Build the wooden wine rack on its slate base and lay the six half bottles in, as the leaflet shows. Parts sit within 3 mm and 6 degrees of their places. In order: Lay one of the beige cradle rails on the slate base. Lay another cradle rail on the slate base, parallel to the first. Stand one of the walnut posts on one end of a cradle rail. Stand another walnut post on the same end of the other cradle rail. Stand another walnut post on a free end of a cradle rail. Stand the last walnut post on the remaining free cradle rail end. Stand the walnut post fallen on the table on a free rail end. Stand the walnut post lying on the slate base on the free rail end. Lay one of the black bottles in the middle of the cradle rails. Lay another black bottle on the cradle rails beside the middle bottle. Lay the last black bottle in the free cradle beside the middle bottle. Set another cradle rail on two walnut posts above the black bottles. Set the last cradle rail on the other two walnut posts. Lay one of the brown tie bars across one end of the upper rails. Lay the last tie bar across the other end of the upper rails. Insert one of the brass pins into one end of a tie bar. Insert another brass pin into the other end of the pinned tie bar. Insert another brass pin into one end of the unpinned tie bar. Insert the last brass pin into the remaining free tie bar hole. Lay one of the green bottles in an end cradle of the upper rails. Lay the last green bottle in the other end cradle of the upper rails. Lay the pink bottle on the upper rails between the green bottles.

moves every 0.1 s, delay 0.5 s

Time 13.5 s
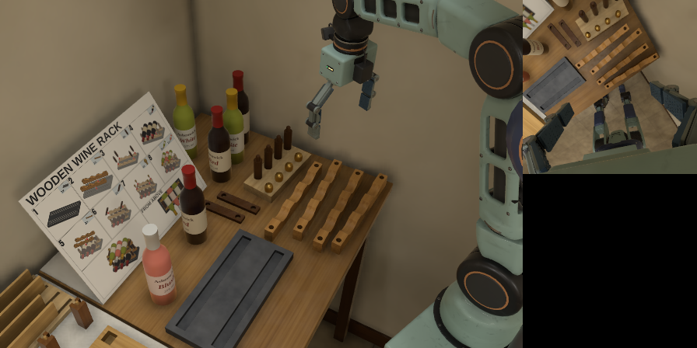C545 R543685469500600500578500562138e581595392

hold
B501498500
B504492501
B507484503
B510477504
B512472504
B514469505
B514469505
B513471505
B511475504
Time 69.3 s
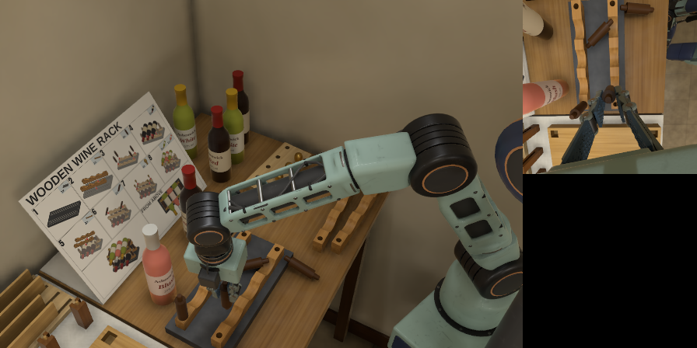C545 R483734392505598517596500472021e561634384

hold
hold
R499501500501499500500
R498503500
R498504500
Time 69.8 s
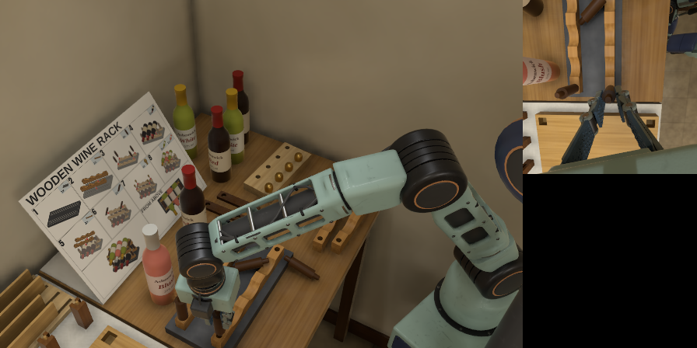C545 R481738385505598517597500474021e559636383

R499505501
R499507501
R500509500
R500509500
R500507500
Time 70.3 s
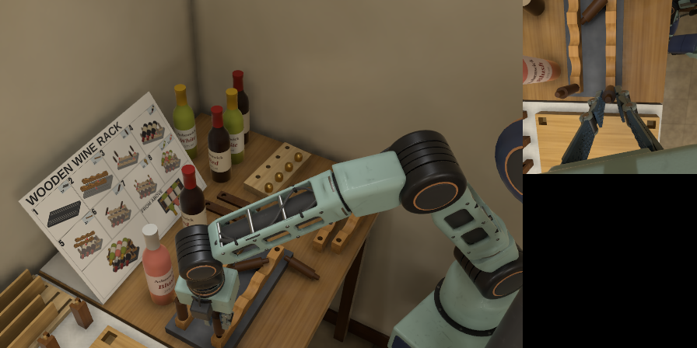C545 R480739385505598518597500475021e558637382

R500505500
R500504500
hold
hold
R500501500500500500514
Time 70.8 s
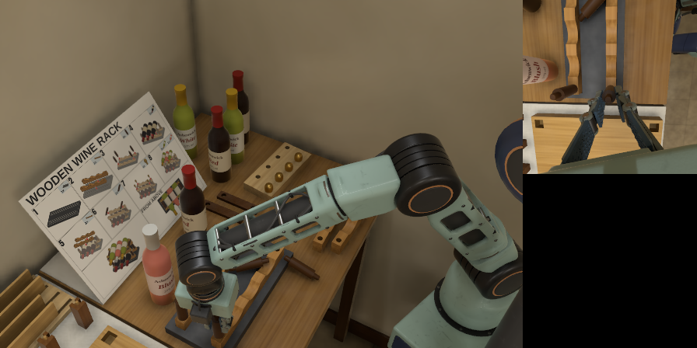C545 R480744385505598518597500475021e556638382

hold
hold
hold
hold
hold
R500497500
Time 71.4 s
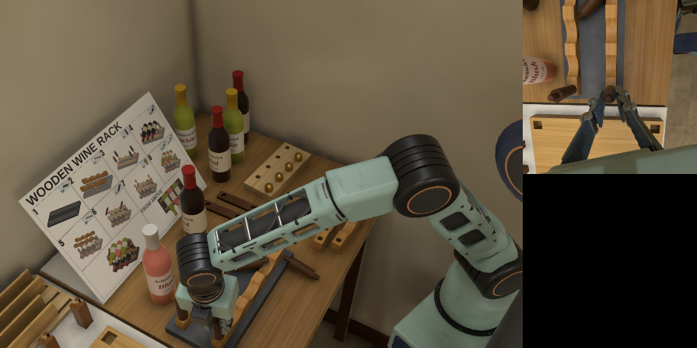C545 R480745385504598518597500475031e556638382

R500491499
R499485499
R499481498
R502478500500498499500
R505475504499495498500
R511478512497490496500
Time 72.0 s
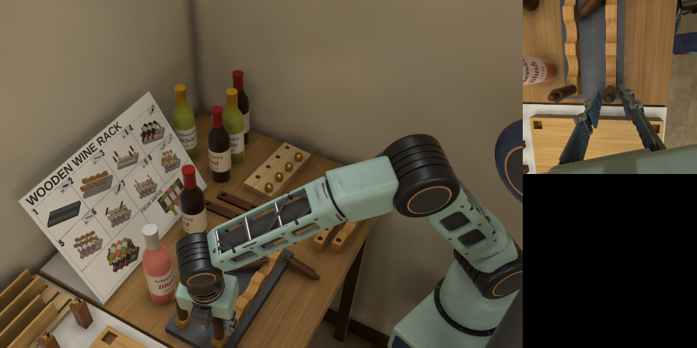C545 R480743385504598518597500475036e557637382

R519485522496485494500
R525494529495481493500
R528501532494479493500
R529505534493477493500
R528508533492476494500
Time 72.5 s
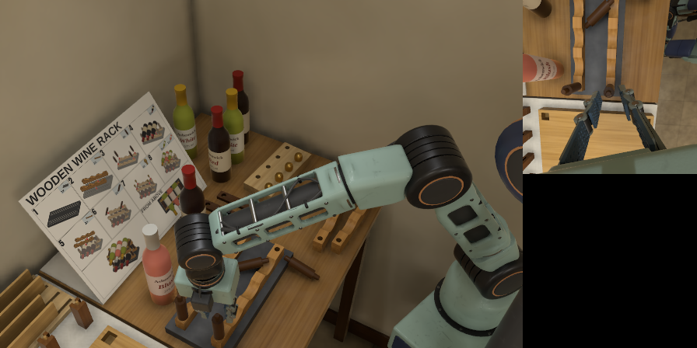C545 R482731387506599516599497483036e561634385

R527510532491475495500
R525510531491475496500
R526510531491475496500
R527511532490475497500
R527512532490476499500
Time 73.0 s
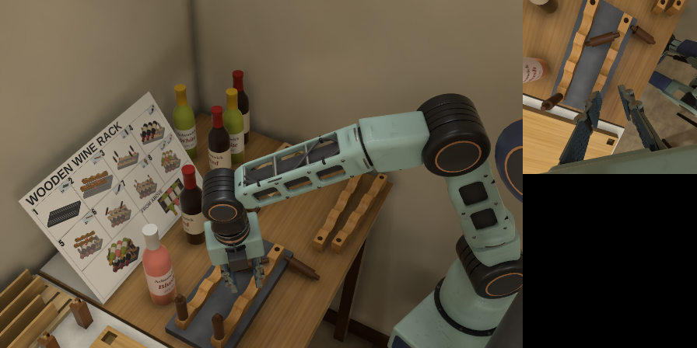C545 R497731404512599508596486525036e570628395

R528513533490477500500
R526515532492479501500
R522517527493483501500
R516517519495487501500
R509514511498492501500
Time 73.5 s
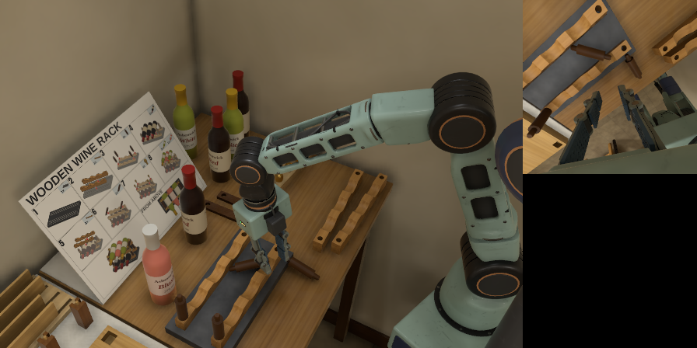C545 R512738422516599496573491568036e575626405

R504509505499496500500
hold
hold
hold
R500504499
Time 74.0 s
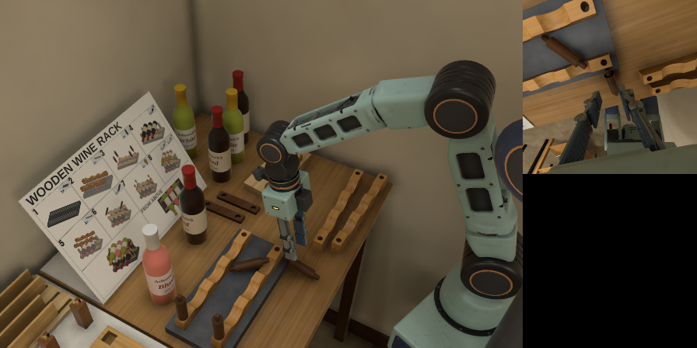C545 R522746435516598489550502586036e576627411

R501510498
R503518497501499500500
R504522497
R504522497
R503519498
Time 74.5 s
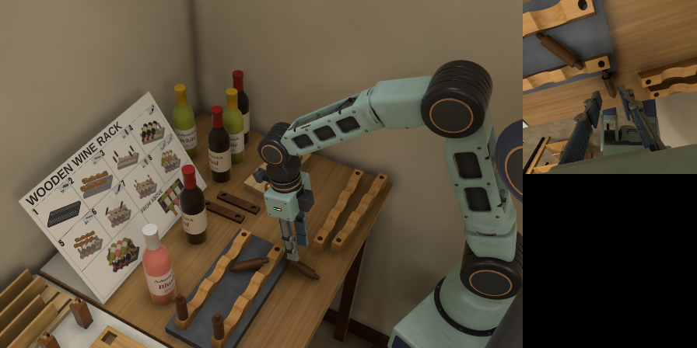C545 R522748435517598488550502587036e575627412

R503514499
R502509500
hold
hold
hold
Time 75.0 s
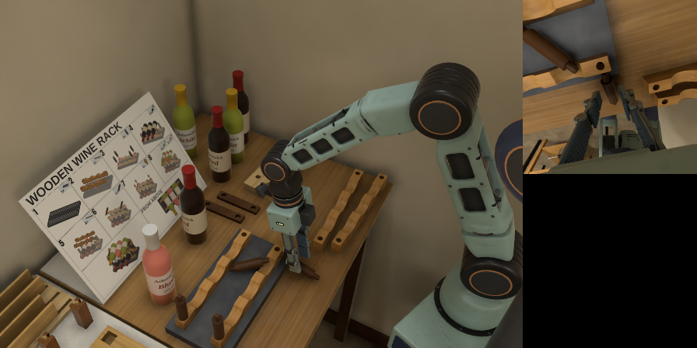C545 R524759433517598489549501587036e570629413

R500500500500500500477
hold
hold
hold
hold
hold
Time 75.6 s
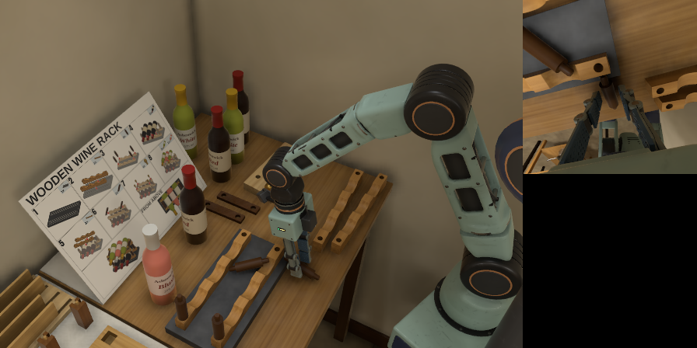C545 R525761433517598489549501587036e569630414

R500497500
R500492500
R500486500499499500500
R500482500497497500500
R497479501494493501500
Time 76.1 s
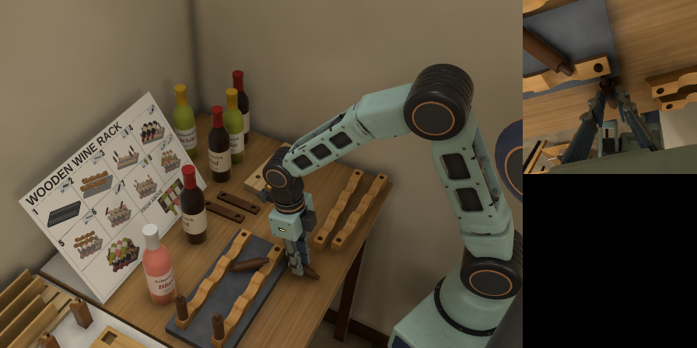C545 R525761433517598489549501587022e569630414

R495479503489488501500
R492480506485484502500
R489482508483482504500
R487485509483481507500
R486489509483481510500
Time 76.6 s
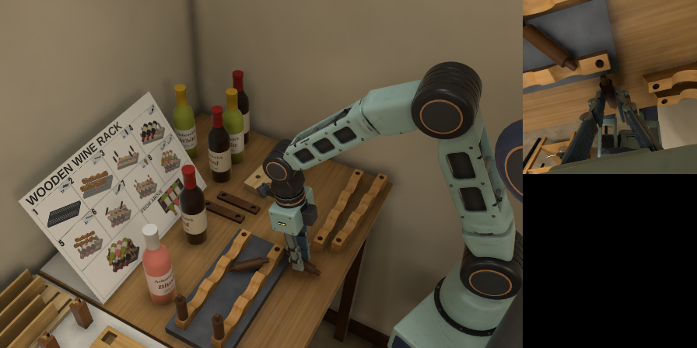C545 R525754433517598487546504589021e573628414

R486491510483482512500
R486493511483482513500
R486495510484482515500
R486496509485484516500e495516525
R486496509486485518500e496516525
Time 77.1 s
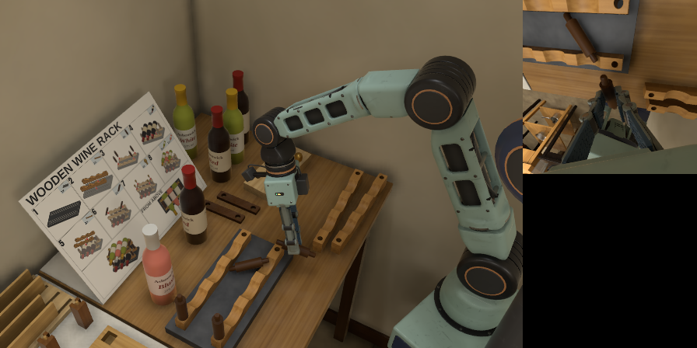C545 R519744437517592465514533593021e570633425

R486497510486485520500e499517526
R487498510487486521500
R487498509488487521500
R487498509490488522500
R486498509491488523500
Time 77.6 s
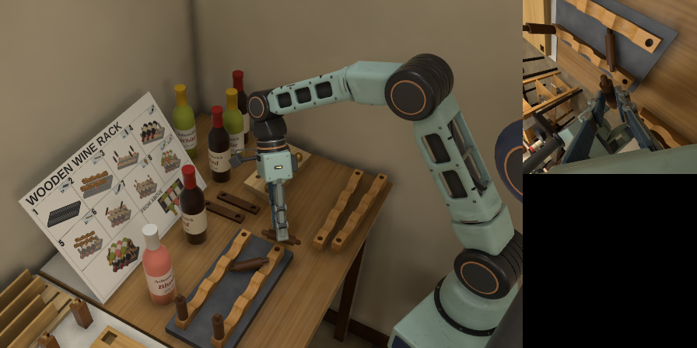C545 R511740442508581442473558577021e567641439

R486498510491489524500
R486499510492490525500
R486500510493491525500
R485501511494492525500
R486504511496493523500
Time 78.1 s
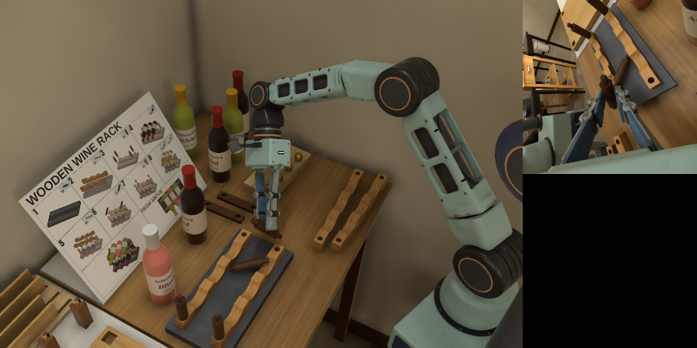C545 R503739448495567426432553552021e568652454

R488506509497495520500
R491506505497496516500
R495506503498498510500
R499505501500499505500
hold
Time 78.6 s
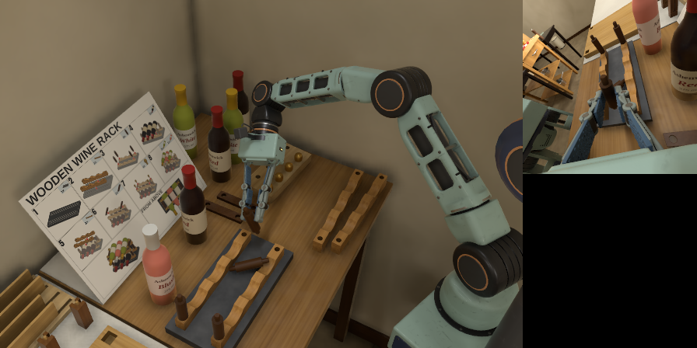C545 R495738454482550415407520531021e570665466

hold
R500500500
hold
R500501500
R501502500
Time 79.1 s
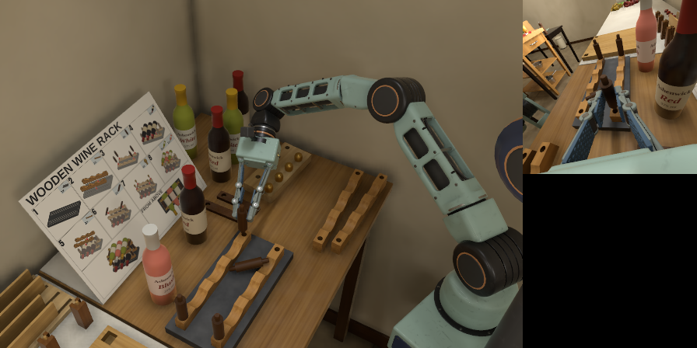C545 R492741456477543413403500526021e571671469

R501504501
R501505501
R501506500
R501509500
R500510500
R499509500
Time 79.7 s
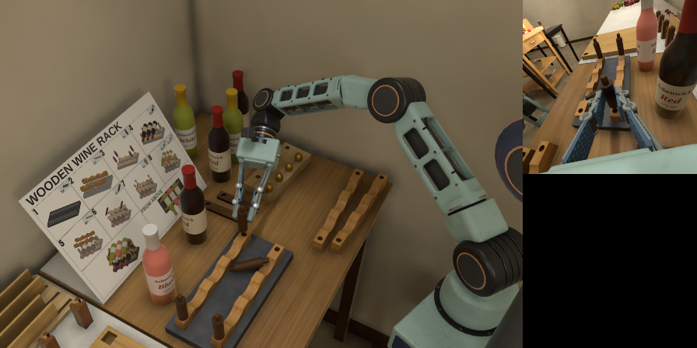C545 R492742456477543413403501526021e571671470

R500506500
R500504500
R500503500
hold
hold
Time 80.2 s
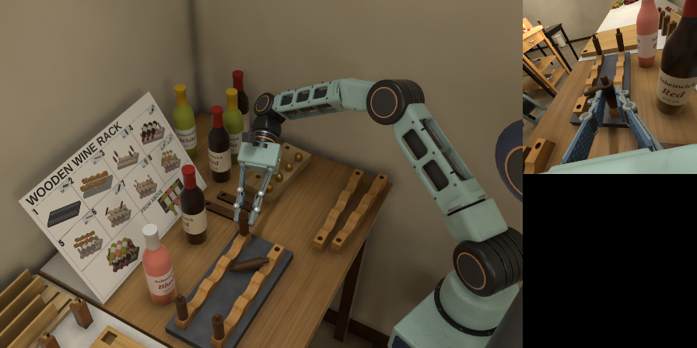C545 R493746456477543413403501526021e570674471

R500500500
hold
hold
hold
R500500500500500500514
hold
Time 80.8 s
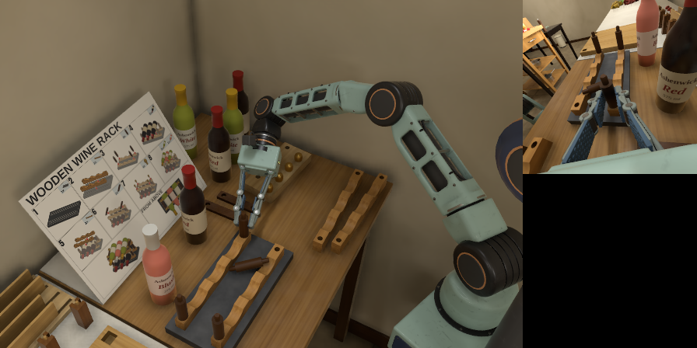C545 R493747456477543413403501526021e570674471

hold
hold
R500499501
R501495505
R502491509
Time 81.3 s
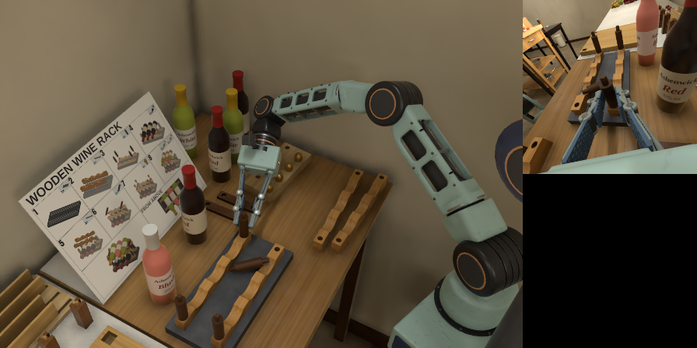C545 R493747456477543413403501526033e570674471

R503486512
R505484515500501498500
R506485521501503494500
R508487528503505489500
R509489533504508485500
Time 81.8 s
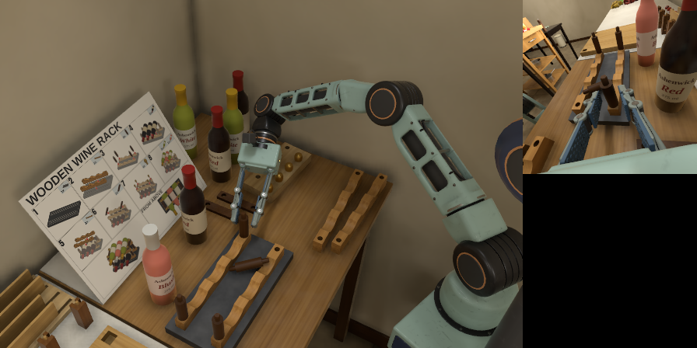C545 R493745458477544413403501526036e571674471

R510489534504509483500
R509490525504509485500
R507489511504509487500
R505486494504509487500
R503486480505510485500
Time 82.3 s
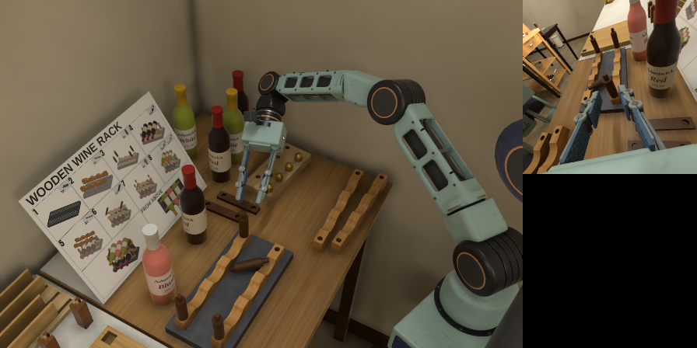C545 R497738471477551417407514534036e571673471

R500487470506513483500
R500488464507517482500
R500489462508518482500
R499491461508519483500
R498496459507520484500
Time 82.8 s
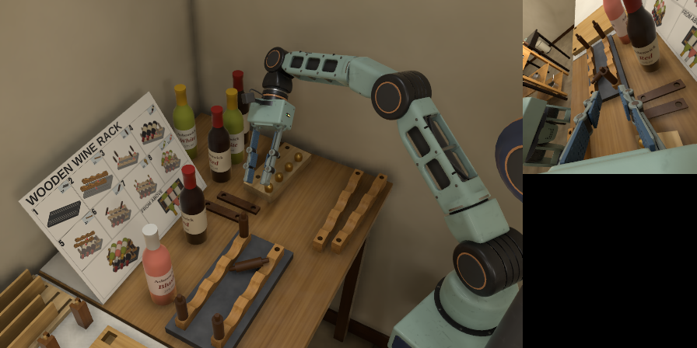C545 R500731474479563425422535551036e572662465

R499504461507519486500
R499515465506518488500
R499524472506517491500
R499531482505515493500
R500530491504512495500
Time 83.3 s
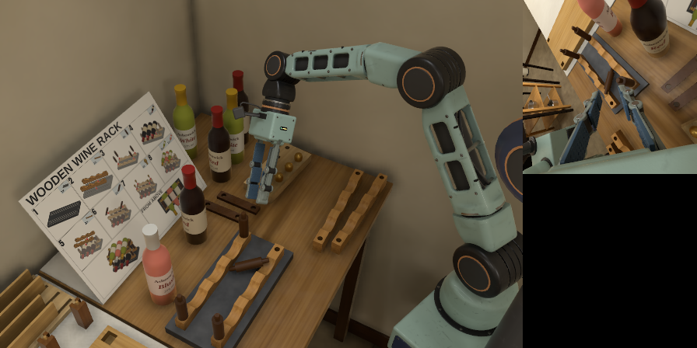C545 R500727450479581445463546581036e577637440

R500524497502508496500
R500514499501504498500
hold
hold
hold
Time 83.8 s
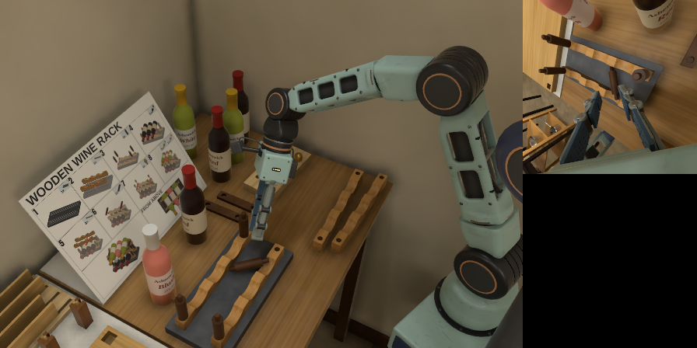C545 R500740439478588458493541591036e578631428

hold
R498504498500500500497
R497509496
R495516492
R494521490
R495521491
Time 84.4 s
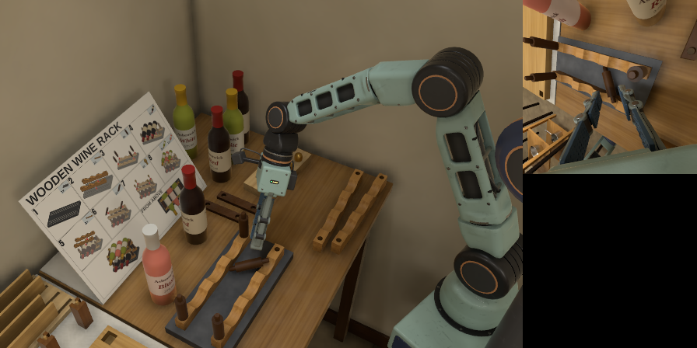C545 R500743439478589460497540591036e577631429

R496518492
R497513494
R498508496
R499504499
hold
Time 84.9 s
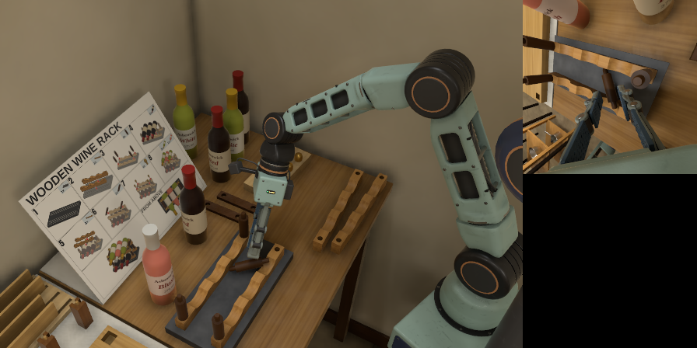C545 R498751436478589460497541591033e572634431

hold
hold
R500500500500499500480
hold
hold
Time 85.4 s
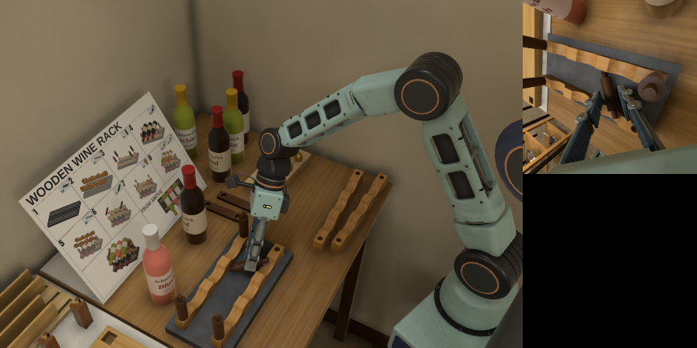C545 R496756433478589460497540591033e570635432

hold
hold
hold
R500497500
R500491500
R500485500
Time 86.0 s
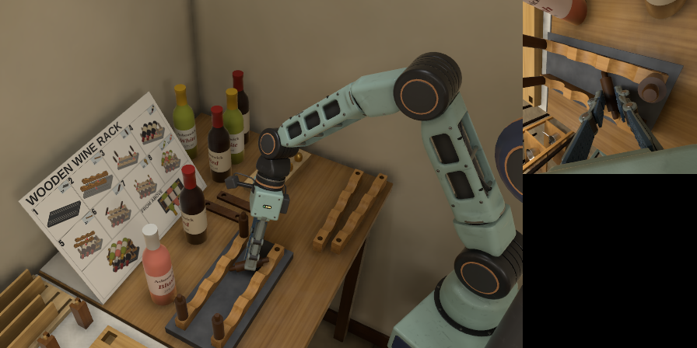C545 R496756433479589460496541591022e570636432

R500481500
R501480500
R503482501500498499500
R504487501500493495500
R504492501500488491500
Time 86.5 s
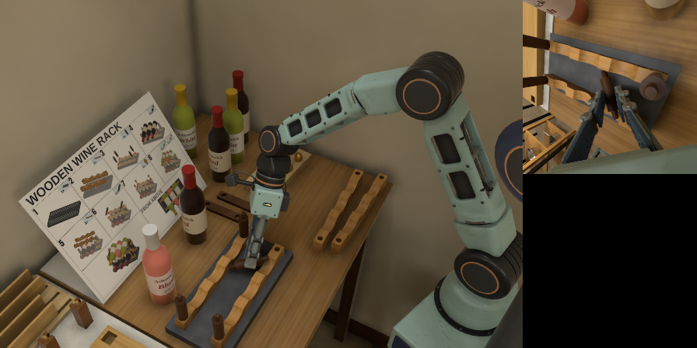C545 R496753433478589460496540591022e572634430

R504495500501484488500
R506495500502481485500e472515499
R507495501504480483500
R506495502506480483500
R506496502508481483500
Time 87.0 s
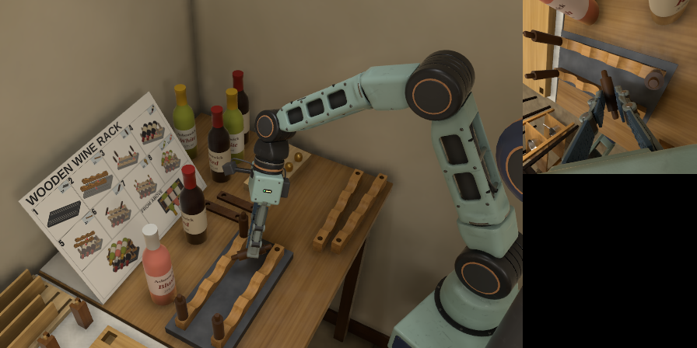C545 R498744434489590458490541591022e572633429

R507496501510482482500
R506497501512482483500
R506497502513482484500
R507497502515483484500
R507497502516484485500
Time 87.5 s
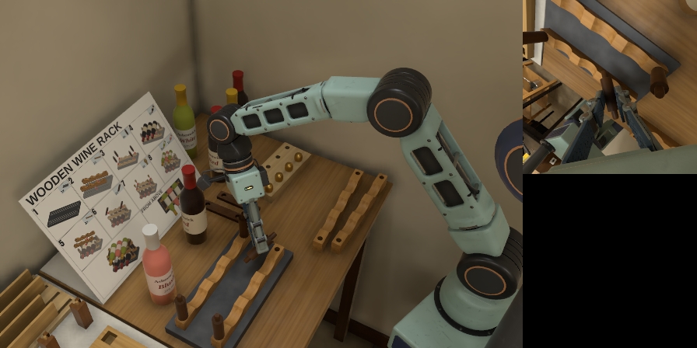C545 R501741435530591470469539587022e556643427

R506497502518485486500
R506498502520486488500
R506500502520486489500
R506502503521486491500
R503504502520488493500
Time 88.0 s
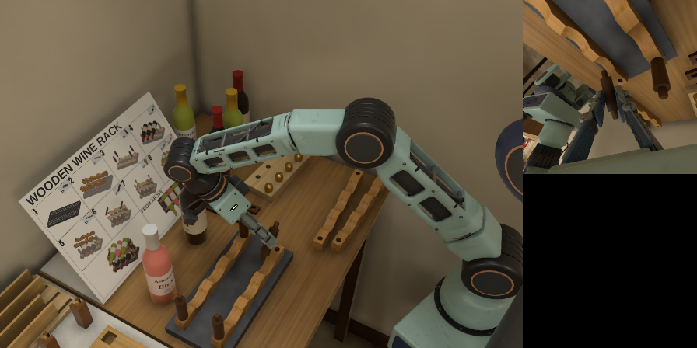C545 R505740436561579508452529583022e543651416

R502504501517490495500
R501504501513492497500
R501503501509495498500
R500502500504498499500
hold
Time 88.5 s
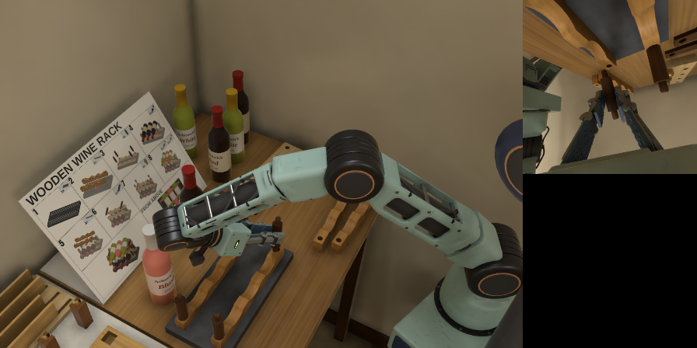C545 R508740437566555551435508575022e537655401

hold
hold
R501502500501500500500
R502503501
R502503501501500501500
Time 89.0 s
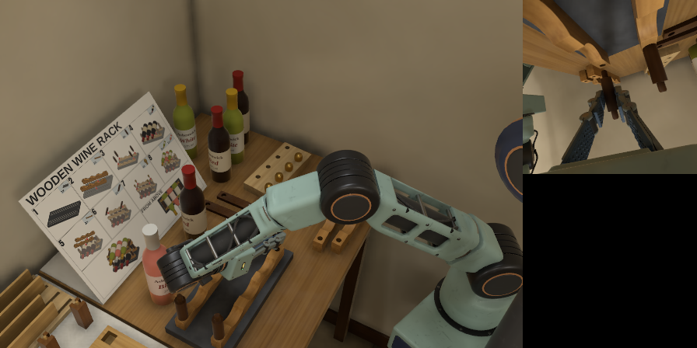C545 R508741438563545564429500570022e535658395

R501504501
R501506500
R500509500
R500509500
R500508500
R500507500
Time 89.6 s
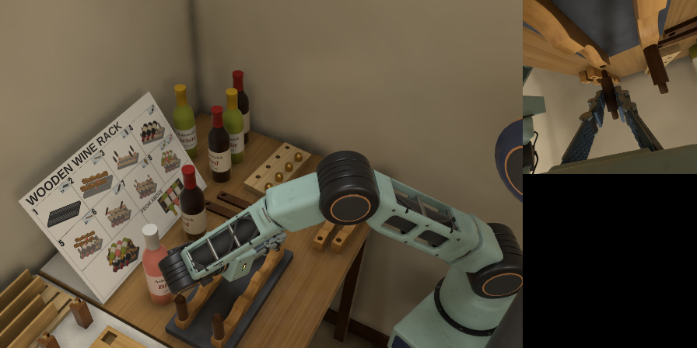C545 R509743438562544564429499570022e535658395

R500506500
R500505500
R500503500
hold
hold
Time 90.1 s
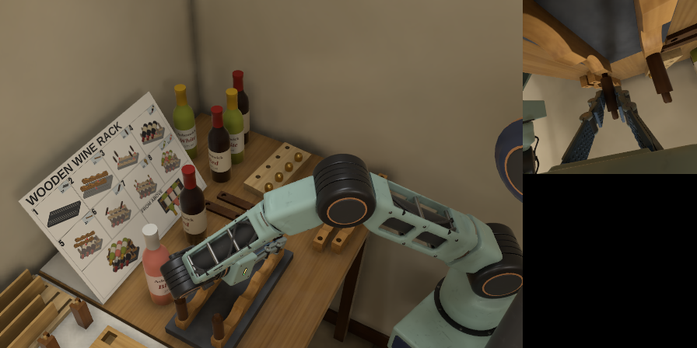C545 R509747438562544564429499570022e533660395

R500501500500500500540
R500501500500500501540
R500501500500500501540
R500500500500500500540
R500500500500500500534
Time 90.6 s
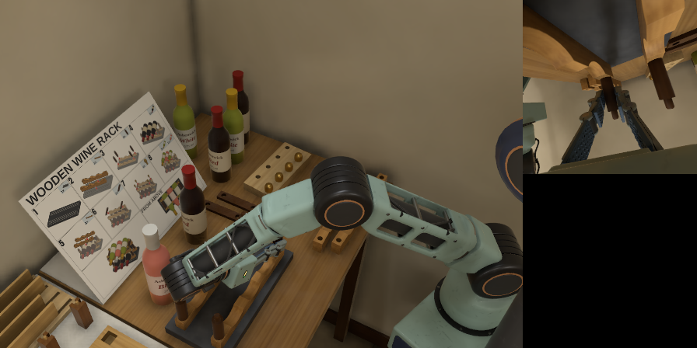C545 R509748438563544564429499570022e533661395

hold
hold
hold
R499497499
R498493498
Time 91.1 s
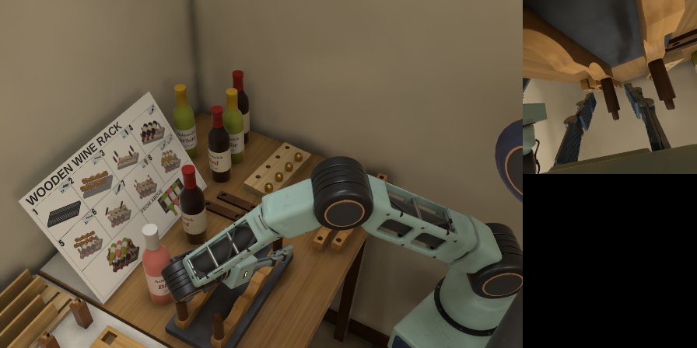C545 R509749438562545564429498570079e533661395

R497487496
R496483495
R494478495501498500500
R491473496502495501500
R488469501502492502500
R485468510503488503500
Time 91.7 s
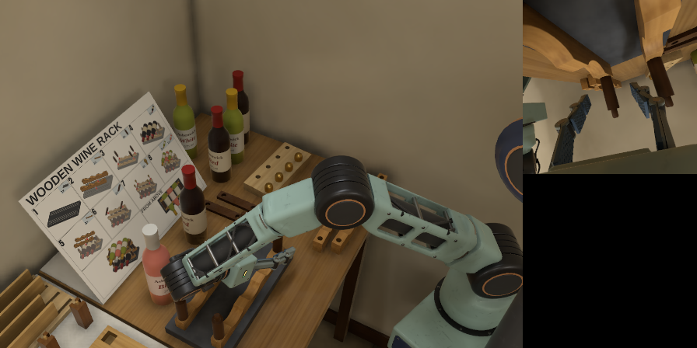C545 R508746437562545564429498570080e534660395

R482472522504483503500
R480480532505480502500
R479488540504478501500
R480495543503477500500
R482499543503476499500
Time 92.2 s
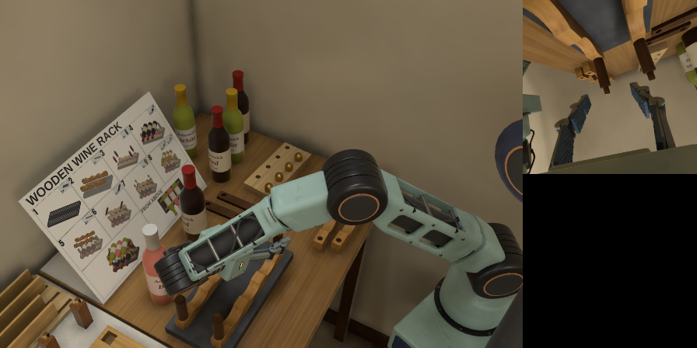C545 R504733437555545571423495563080e540652393

R483502544503475498500
R483504544502475497500
R484506544501477495500
R486508540501480495500
R488509536501483495500
